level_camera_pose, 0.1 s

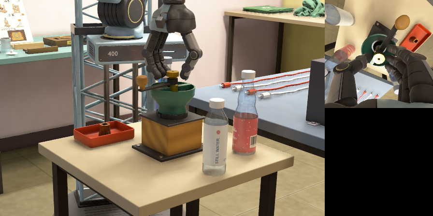R 32 285 1370, 1 100 0, -90 1 43, 42, tips 0 -34 176, 30 31 178, 0 31 178, -30 30 178. Camera 1318, 0 27 96, 100 -1 0
R508571592501600500410501543042t500500500i500500500m500500500r500500500

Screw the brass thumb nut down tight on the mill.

R508571592500600499400500505042i500499499
